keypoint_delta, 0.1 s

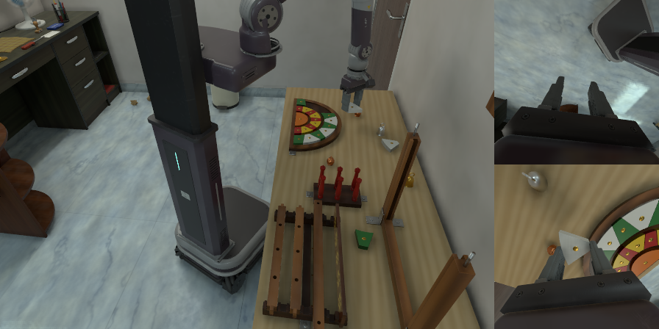R 374 664 1118, 1 100 0, -87 1 -49, 48. L -379 593 1415, 0 100 0, 6 0 -100, 47. Base. Camera 745, -3 65 76, 100 4 0

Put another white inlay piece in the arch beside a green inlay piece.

R459497532495500495502499503 L500500500 B500500500
